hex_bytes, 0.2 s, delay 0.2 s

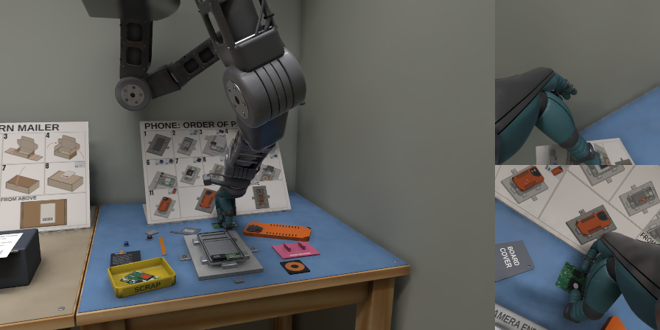R -60 371 994, 0 100 1, -29 -1 96, 21, tips 17 22 106, 17 72 107, 7 44 74, -10 40 66. L 99 39 1106, 0 100 0, -95 0 -30, 96, tips 15 12 123, 21 -106 124, 4 -106 125, -13 -107 122. Base. Camera 368, 0 20 98, 100 -1 0

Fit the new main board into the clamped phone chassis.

7F6802803800800800F7E80B8337E78197CB7E68008007F38008007F3800800800800800800000800800800800800800800800800800800800800800800
